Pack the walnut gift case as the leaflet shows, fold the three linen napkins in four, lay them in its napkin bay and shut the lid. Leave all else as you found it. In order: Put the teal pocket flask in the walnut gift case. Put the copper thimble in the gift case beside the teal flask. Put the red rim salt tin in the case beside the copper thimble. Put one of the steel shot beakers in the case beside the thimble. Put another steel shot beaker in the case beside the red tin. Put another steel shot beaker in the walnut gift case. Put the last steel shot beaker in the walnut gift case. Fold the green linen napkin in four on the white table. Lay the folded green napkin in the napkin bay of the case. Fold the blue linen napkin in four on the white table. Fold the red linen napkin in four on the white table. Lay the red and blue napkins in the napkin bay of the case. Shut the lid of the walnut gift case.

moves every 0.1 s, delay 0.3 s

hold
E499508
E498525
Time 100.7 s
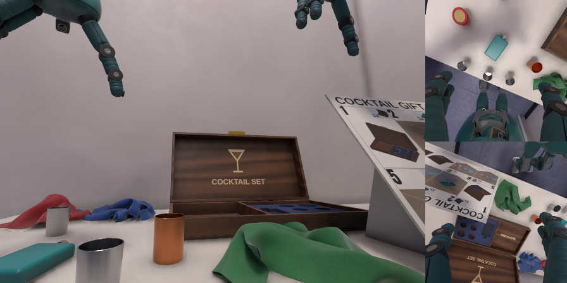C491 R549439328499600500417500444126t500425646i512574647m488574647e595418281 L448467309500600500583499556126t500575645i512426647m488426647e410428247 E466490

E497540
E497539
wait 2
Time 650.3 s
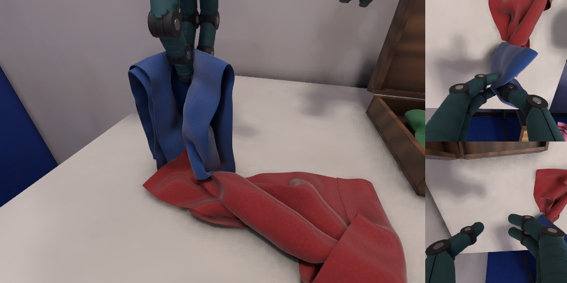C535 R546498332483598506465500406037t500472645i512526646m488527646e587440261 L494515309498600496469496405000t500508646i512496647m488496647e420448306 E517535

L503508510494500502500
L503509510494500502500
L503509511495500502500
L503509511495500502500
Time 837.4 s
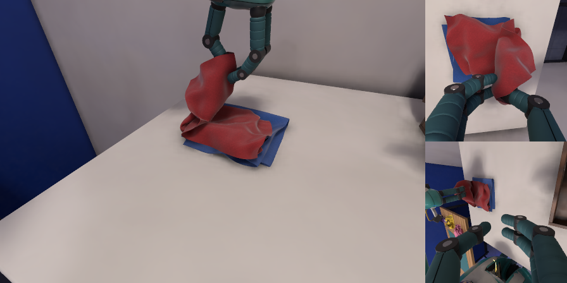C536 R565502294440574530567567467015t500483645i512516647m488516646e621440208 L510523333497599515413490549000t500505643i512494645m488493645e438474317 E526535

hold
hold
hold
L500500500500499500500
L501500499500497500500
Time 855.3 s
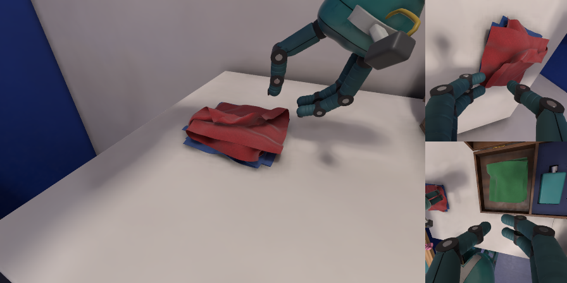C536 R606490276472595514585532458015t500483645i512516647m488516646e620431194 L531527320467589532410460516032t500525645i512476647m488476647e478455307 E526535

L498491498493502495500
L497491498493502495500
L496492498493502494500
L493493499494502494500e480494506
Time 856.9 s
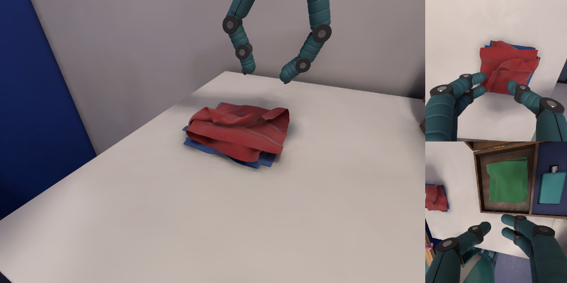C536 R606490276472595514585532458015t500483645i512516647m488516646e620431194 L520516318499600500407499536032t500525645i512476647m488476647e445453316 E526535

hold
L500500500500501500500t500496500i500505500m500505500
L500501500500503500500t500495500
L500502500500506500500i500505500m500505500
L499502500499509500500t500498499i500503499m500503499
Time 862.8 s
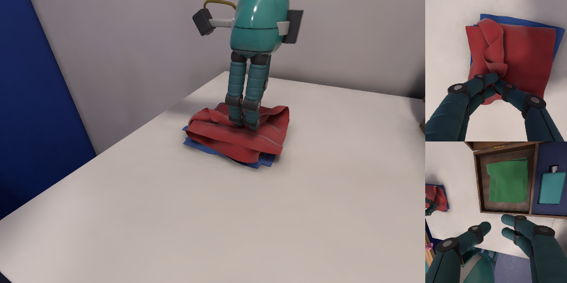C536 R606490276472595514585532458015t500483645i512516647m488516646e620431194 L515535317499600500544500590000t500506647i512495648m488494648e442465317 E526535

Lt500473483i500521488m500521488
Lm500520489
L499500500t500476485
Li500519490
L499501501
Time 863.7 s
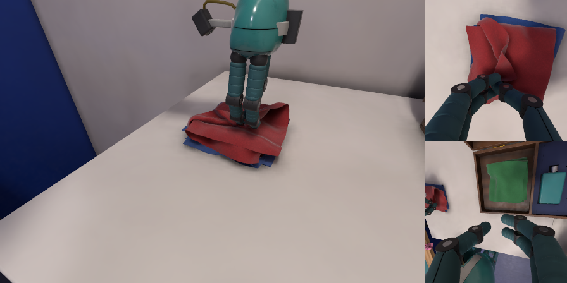C536 R606490276472595514585532458015t500483645i512516647m488516646e620431194 L515535317499600500544500590000t500501645i512499646m488498646e442465317 E526535

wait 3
L500499500500499500500
L500499499501498500500e500495500
L500498498502496499500
L501497497502494499500
L500497497502492499500
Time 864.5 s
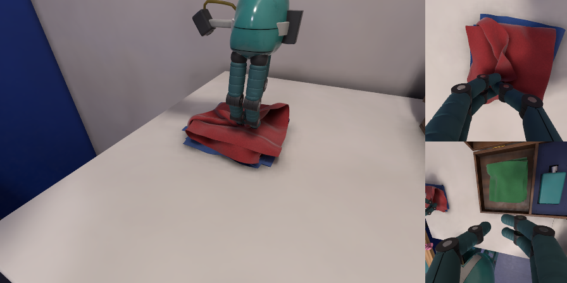C536 R606490276472595514585532458015t500483645i512516647m488516646e620431194 L515535317499600500543500590000t500501645i512499646m488498646e442464317 E526535

L500497497502492499500
L501497497502492499500
L501497497502493500500
L501496497502493500500
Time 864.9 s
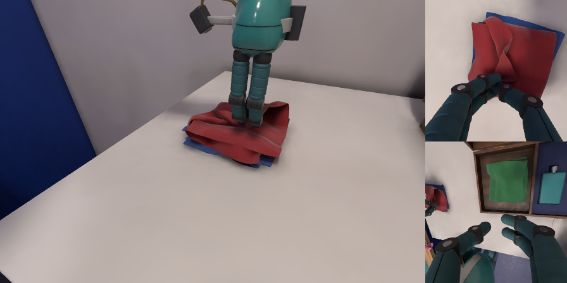C536 R606490276472595514585532458015t500483645i512516647m488516646e620431194 L515533316501600503534496594000t500501645i512499646m488498646e441463317 E526535

L501497497502493499500
L500498498502495499500
L500499499501497500500
L500499500501498500500
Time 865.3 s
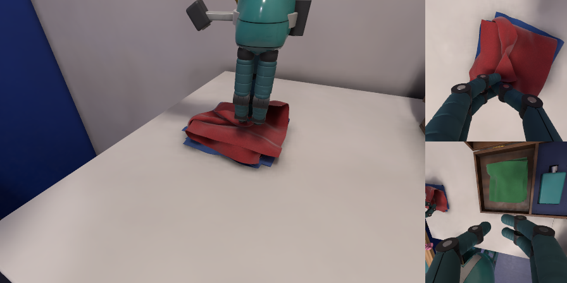C536 R606490276472595514585532458015t500483645i512516647m488516646e620431194 L516532314501600507524493597000t500501644i512499646m488498646e441462317 E526535

hold
hold
hold
L500500500500499500500
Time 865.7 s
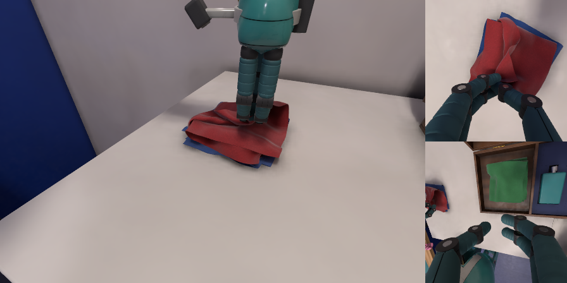C536 R606490276472595514585532458015t500483645i512516647m488516646e620431194 L516531314501600509519491598000t500500644i512499646m488498646e442462317 E526535

L501500500500497501500
L502500499501494501500
L502501499502491502500
L502501500502489502500
L503501500503488503500
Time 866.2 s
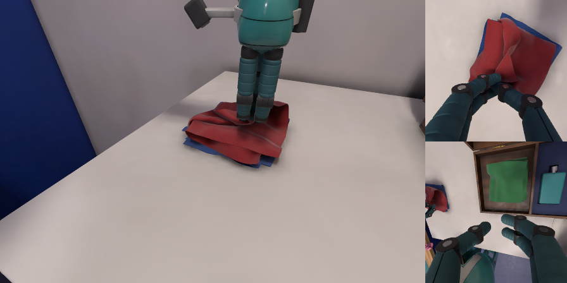C536 R606490276472595514585532458015t500483645i512516647m488516646e620431194 L516531314500600509516491598000t500500644i512499646m488498646e443461317 E526535

L503500500503488503500
L503500500503488503500
L503500500503488502500
L503501500503488502500
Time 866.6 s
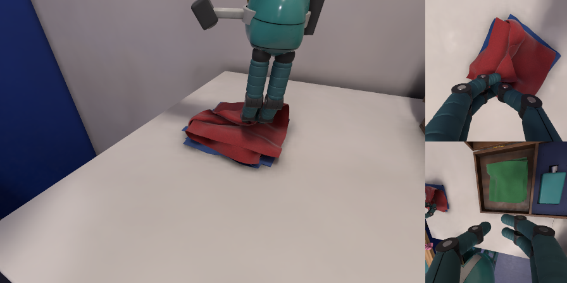C536 R606490276472595514585532458015t500483645i512516647m488516646e620431194 L517532314495599512501488599000t500499644i512499646m488498646e447461317 E526535

L503501500502488503500
L503501500502487503500t500480487e513497498
L503500499503488503500
L503501499503488503500
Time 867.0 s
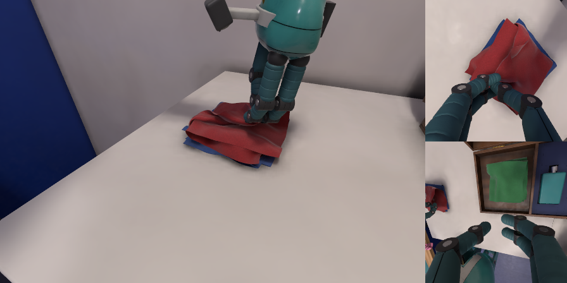C536 R606490276472595514585532458015t500483645i512516647m488516646e620431194 L518532314489598515483484597000t500499644i512499646m488498646e452462316 E526535

L503500500504488502500
L502501500504488502500
L502501499506489501500
L503501499507489501500
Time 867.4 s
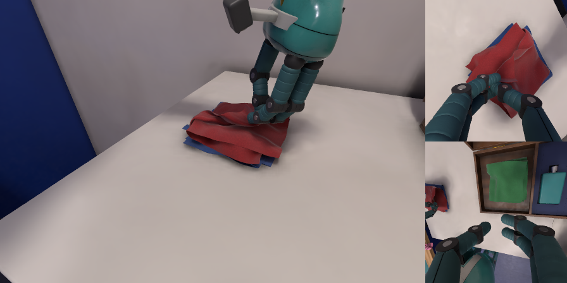C536 R606490276472595514585532458015t500483645i512516647m488516646e620431194 L519532314482597515466479592000t500499644i512499646m488498646e458461315 E526535

L503501499507490501500
L503501499507490501500
L502502499508490501500
L502502499508490501500
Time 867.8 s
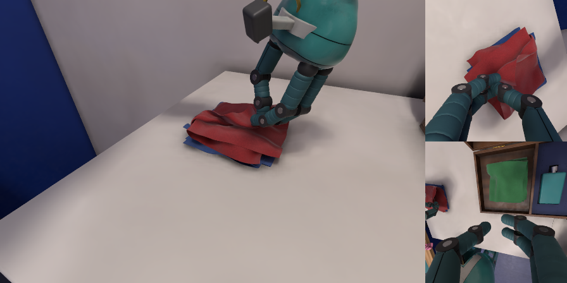C536 R606490276472595514585532458015t500483645i512516647m488516646e620431194 L520532314477595520452471583000t500499644i512499646m488498647e462461314 E526535

L502501499508489501500
L502501499508489501500
L502501499507490501500
L502502499507490501500
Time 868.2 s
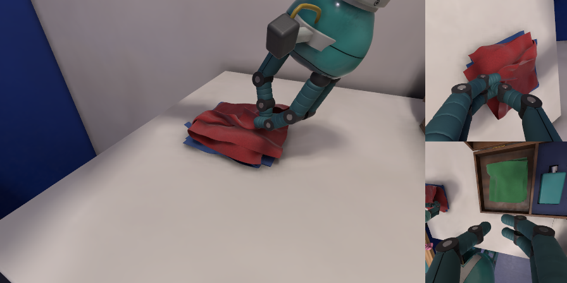C536 R606490276472595514585532458015t500483645i512516647m488516646e620431194 L521533313472592527441461571000t500499643i512499647m488498647e467461312 E526535

L502502499508490501500
L503501499508490501500e513499494
L503501499507490501500e515493493
L502502499507489501500e515491492
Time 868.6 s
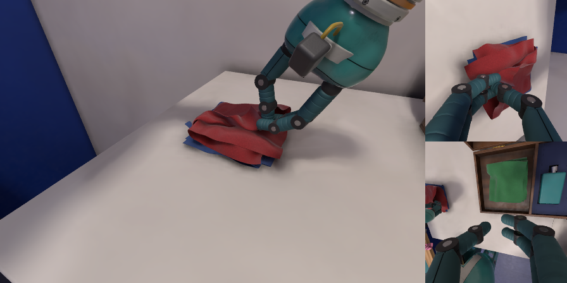C536 R606490276472595514585532458015t500483645i512516647m488516646e620431194 L522534313466588532432453556000t500499643i512499647m488498647e472462311 E526535

L502502499507490500500
L502500499506492500500
L501501499504494500500
L501501500502496500500
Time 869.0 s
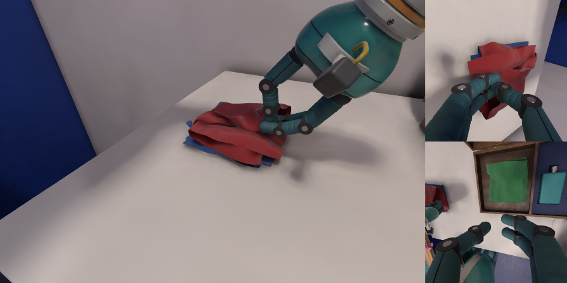C536 R606490276472595514585532458015t500483645i512516647m488516646e620431194 L523534313459584536425447539000t500498643i512499647m488497647e478460307 E526535

hold
hold
hold
L500500500501499500500
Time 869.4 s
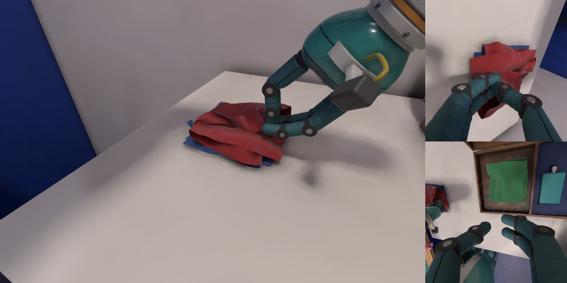C536 R606490276472595514585532458015t500483645i512516647m488516646e620431194 L523535313456582537422445530000t500498643i512499647m488498647e480461306 E526535

L500500500502497499500
L500500500503495498500e503492498
L500500501505493497500e504487497
L500499501506491495500
L500500500506490495500
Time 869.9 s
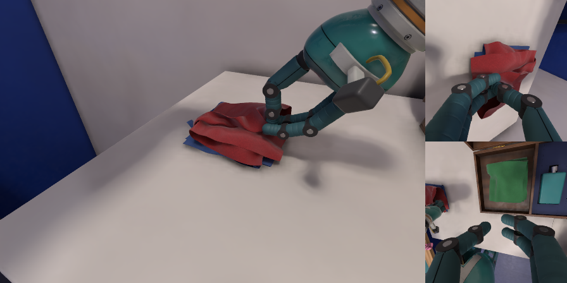C536 R606490276472595514585532458015t500483645i512516647m488516646e620431194 L523535313456582537421445527000t500498643i512499647m488497647e481460306 E526535

L500500501506489495500
L500500501507489495500
L500500501507489494500
L500500500506489494500
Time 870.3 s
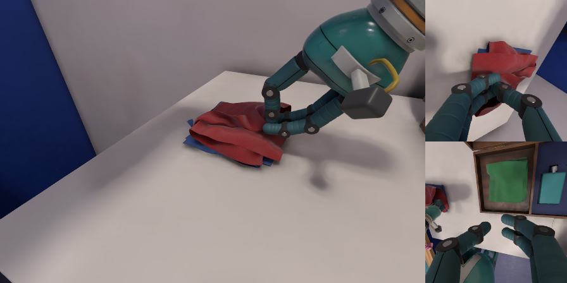C536 R606490276472595514585532458015t500483645i512516647m488516646e620431194 L523534313456581538415448511000t500499643i512498647m488497647e482458306 E526535

L500500500506489495500
L500500501507489495500e502498498
L501500501507489495500
L501500500506490495500
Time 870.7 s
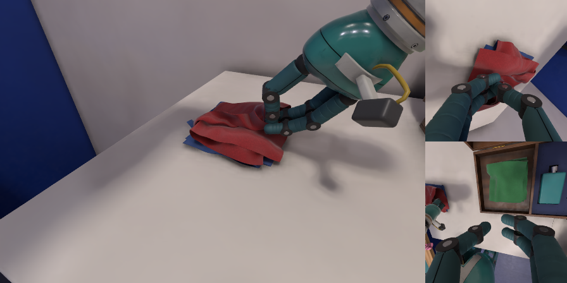C536 R606490276472595514585532458015t500483645i512516647m488516646e620431194 L523534313456581538411456492000t500498643i512498647m488497647e481459306 E526535

L500501500506490495500
L500500501507489494500
L500500501507489494500
L500500500507489495500
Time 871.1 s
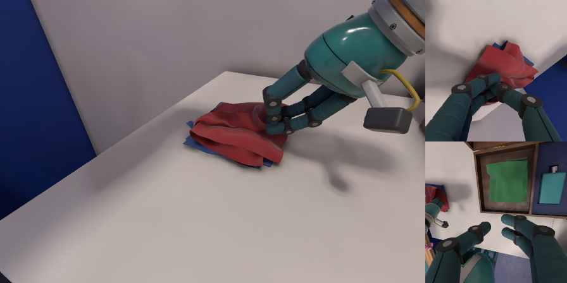C536 R606491276472595514585532458015t500483645i512516647m488516646e620431194 L523535313456581539411464474000t500498643i512498647m488497647e482459305 E526535

L500500500507489495500
L500500501507489495500
L500500501506489495500
L500500500506490495500
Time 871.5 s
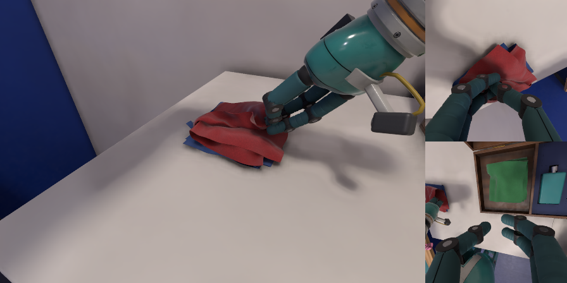C536 R606490276472595514585532458015t500483645i512516647m488516646e620431194 L523535314455580540414475456000t500498643i512498647m488497647e482459305 E526535

L500500500507490495500
L500501501507489495500
L500500501506490495500e501498499
L501500500505492496500
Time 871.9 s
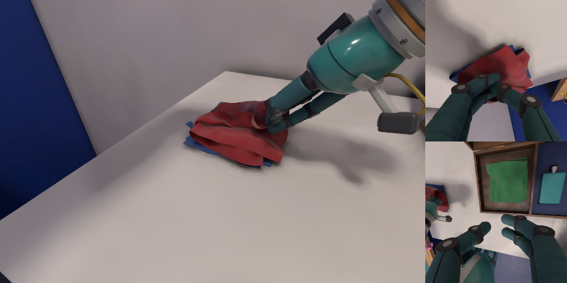C536 R606490276472595514585532458015t500483645i512516647m488516646e620431194 L523535314455579541421486441000t500498643i512498647m488497647e482460305 E526535

L501500500503495497500
L500501500502497498500
L500500500501498499500
L500500500
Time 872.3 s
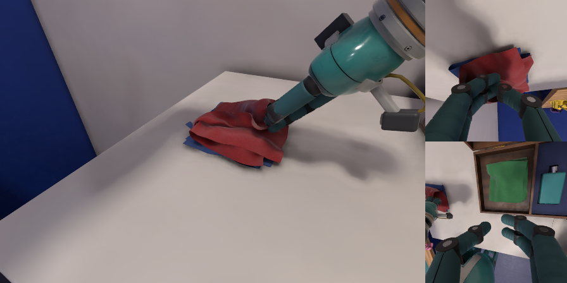C536 R606490276472595514585532458015t500483645i512516647m488516646e620431194 L523535314454579541429496430000t500498643i512498647m488497647e483459305 E526535

hold
hold
L500500500500501500500t500485491i500515491m500515492
L501500501499502501500t500504498i500498497m500498497
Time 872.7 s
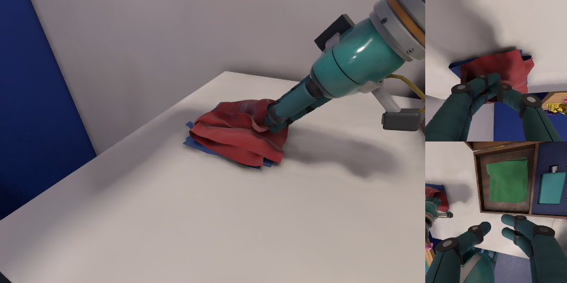C536 R606491276472595514585532458015t500483645i512516647m488516646e620431194 L523535314454579541431498428000t500498643i512498647m488497647e483460305 E526535

Lt500524502i500479499m500480500
L501500501499501501500t500530503i500472500m500476500
L501500501499502501500t500531504i500472501m500473501
L501500501499502501500i500486500m500486500
L501501500499502501500t500506500i500496500m500494500
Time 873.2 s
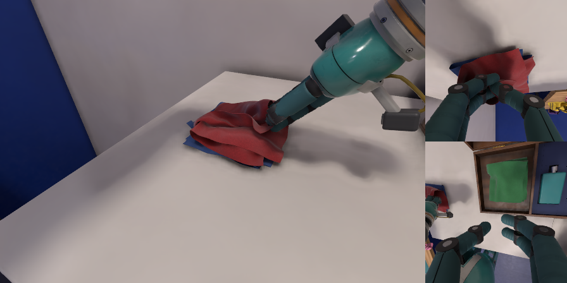C536 R606491276472595514585532458015t500483645i512516647m488516646e620431194 L524535314454579541429496429004t500509643i512488646m488488646e483460305 E526535

L501501500499502501500
L501500501499502501500
L501500501499502501500t500496500i500503500m500503500
L501500501499502501500t500492498i500505499m500506499
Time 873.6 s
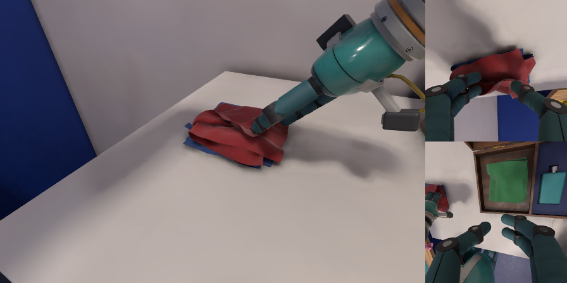C536 R606490276472595514585532458015t500483645i512516647m488516646e620431194 L524535315454579541427494432045t500532645i512469646m488470646e483460304 E526535

L501501501499502501500
L501500501499502501500t500496500i500503500
Lt500506502i500496501m500496501
L500500500499501500500i500496501
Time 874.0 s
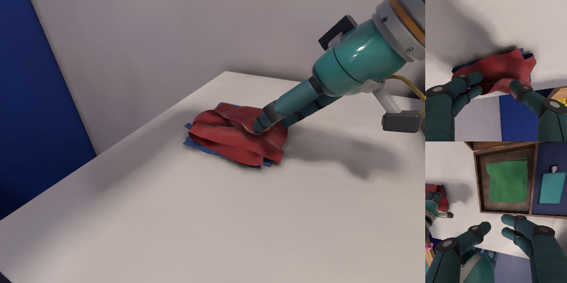C536 R606490276472595514585532458015t500483645i512516647m488516646e620431194 L524535315454579542425492434036t500526644i512473646m488473646e484460304 E526535

hold
Lt500502500
hold
L501500500
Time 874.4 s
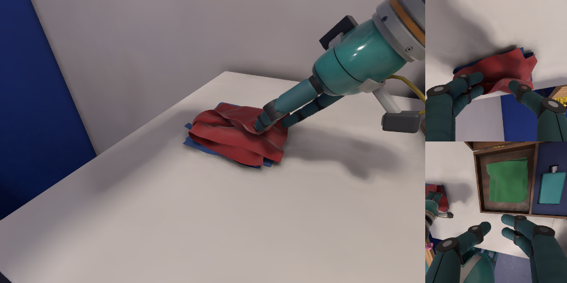C536 R606490276472595514585532458015t500483645i512516647m488516646e620431194 L525535315455579541424490436042t500530646i512471647m488471646e483460304 E526535

L503499499
L507498498499500499500
L513496496497500498500
L517495494496500496500
L514492495494502495500
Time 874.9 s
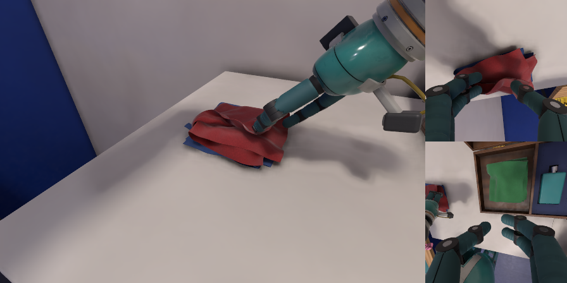C536 R606491276472595514585532458015t500483645i512516647m488516646e620431194 L526535315455579541424490436043t500531646i512471647m488470647e484460304 E526535

L507488498492504495500
L501487501491505495500
L499487502491506494500
L499487502491506494500
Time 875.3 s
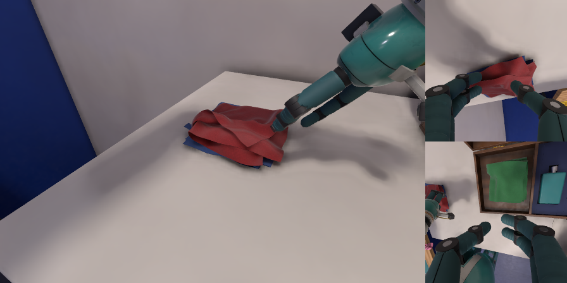C536 R606491276472595514585532458015t500483645i512516647m488516646e620431194 L532532313460585536422490438043t500531646i512471647m488470647e484459304 E526535

L499488501491505495500
L497489502491506495500
L495490503492507495500
L492492505493507495500e478493509
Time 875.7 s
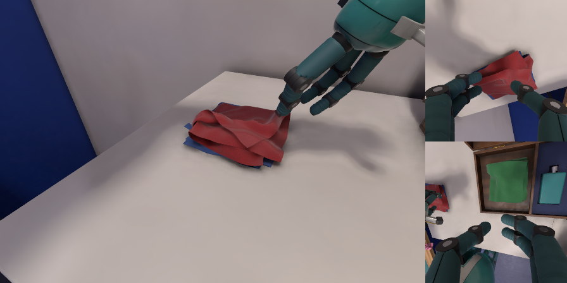C536 R606490276472595514585532458015t500483645i512516647m488516646e620431194 L532527313471592527416489446043t500531646i512471647m488470647e476455308 E526535

L489494506493507495500
L488494506493508496500
L488494506493509495500
L488495506493508495500
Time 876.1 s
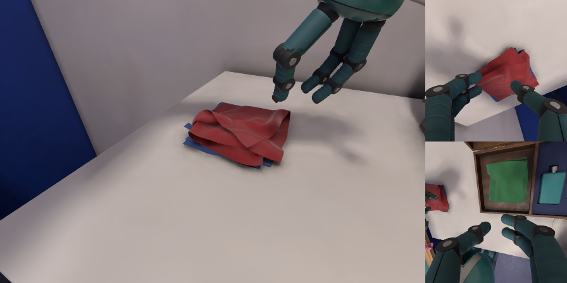C536 R606491276472595514585532458015t500483645i512516647m488516646e620431194 L529523315480596519411490456043t500531646i512471647m488470647e466453312 E526535

L488495506494508495500
L488494506494508495500
L488495506493508496500
L489495506494508496500
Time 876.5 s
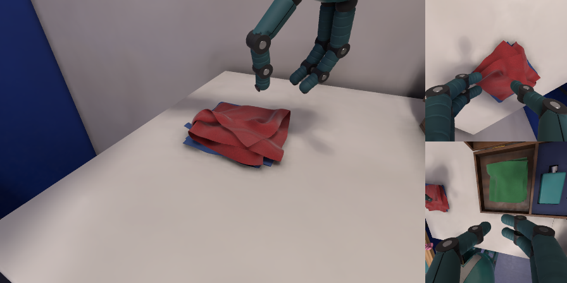C536 R606490276472595514585532458015t500483645i512516647m488516646e620431194 L524520317489599511405493469043t500531646i512471647m488470647e455453315 E526535

L490496506495507496500
L493497504496505497500
L496498502497503498500
hold
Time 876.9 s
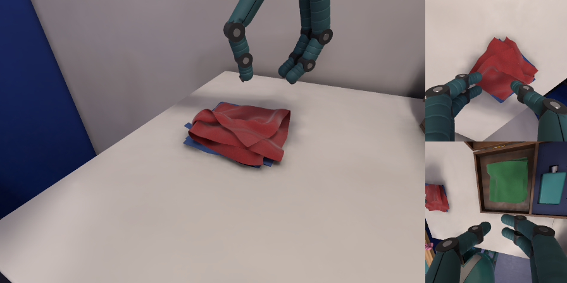C536 R606490276472595514585532458015t500483645i512516647m488516646e621431194 L519518320497600503402498481043t500531646i512471647m488470647e446454316 E526535

hold
hold
L499501500500499501500
L498501501500497501500
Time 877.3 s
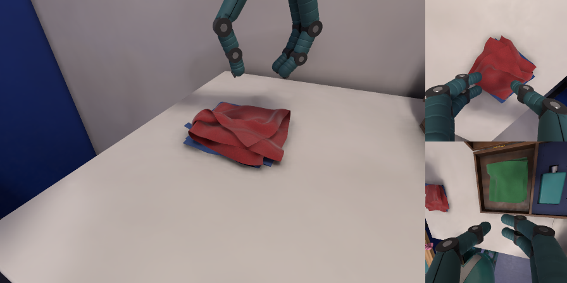C536 R606490276472595514585532458015t500483645i512516647m488516646e621431194 L518517320500600500401500485043t500531646i512471647m488470647e443454316 E526535

L496502501499494501500
L495503501499491501500
L493504501499489502500
L492504501499487502500
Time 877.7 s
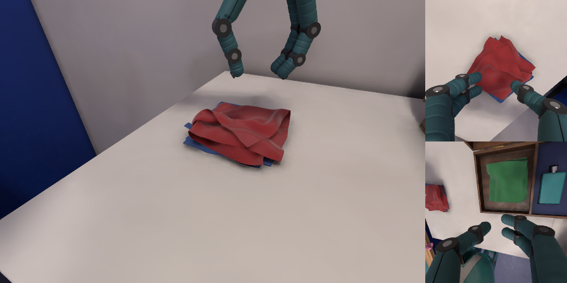C536 R606490276472595514585532458015t500483645i512516647m488516646e620431194 L517518320499600499402499480043t500531646i512471647m488470647e443454316 E526535

L492505502498486502500
L492505502498486502500
L491505502499485503500e497498500
L491504501499485503500
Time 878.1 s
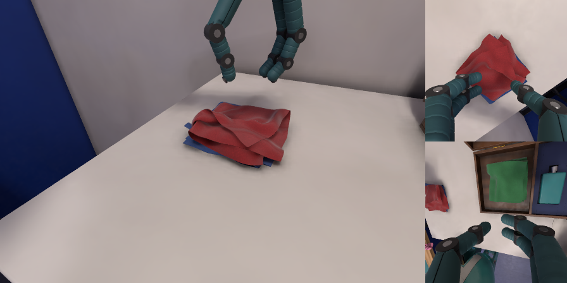C536 R606490276472595514585532458015t500483645i512516647m488516646e620431194 L514519321496600496407495462043t500531646i512471647m488470647e442455317 E526535

L492504501498486502500
L492505502498486502500
L492505502499486502500
L492504502499486503500
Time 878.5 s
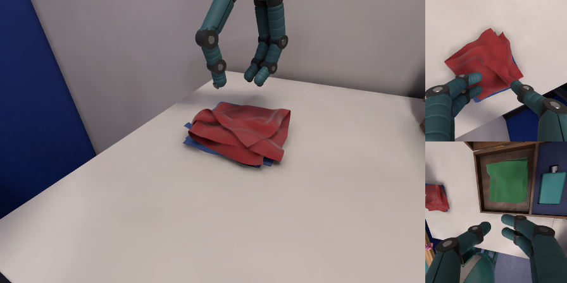C536 R606490276472595514585532458015t500483645i512516647m488516646e620431194 L510521321494600493418491443043t500531646i512471647m488470647e440455317 E526535

L492504501498486503500
L492505502498486502500
L491505502499486502500
L491505502499486502500
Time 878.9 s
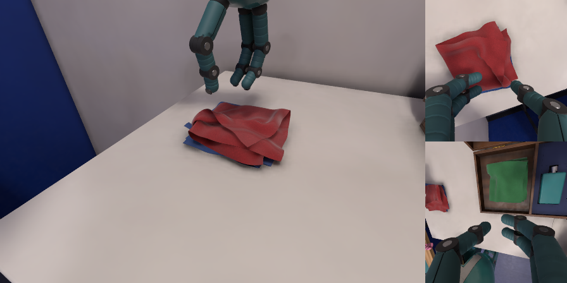C536 R606490276472595514585532458015t500483645i512516647m488516646e621431194 L507523322492599489432486428043t500531646i512471647m488470647e438456317 E526535

L492505501499488502500
L494507501499490502500
L496510500499494501500
L497513500e499503500
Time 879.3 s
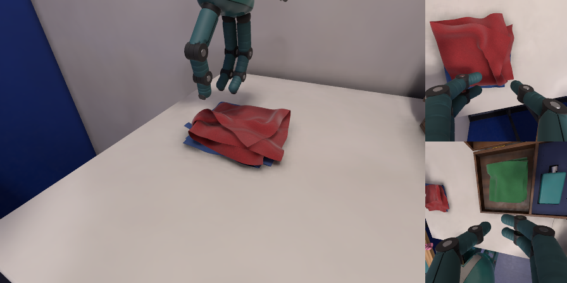C536 R606490276472595514585532458015t500483645i512516647m488516646e621431194 L503525323492599486449483416043t500531646i512471647m488470647e435457317 E526535

L497514500
L498513500
L498512498
L497509496
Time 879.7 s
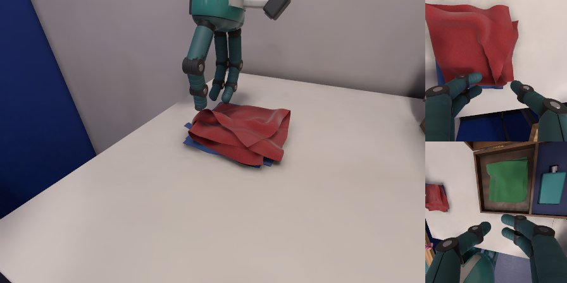C536 R606490276472595514585532458015t500483645i512516647m488516646e620431194 L501530323491598484454482413043t500531646i512471647m488470647e434459317 E526535

L496505494
L495502493
L495501492
L496500492
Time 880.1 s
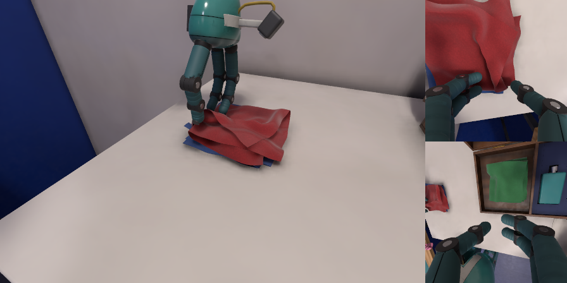C536 R606490276472595514585532458015t500483645i512516647m488516646e620431194 L500534321491598484453482413043t500531646i512471647m488470647e433461317 E526535

L496500492
L496500492
L496500492
L496500492
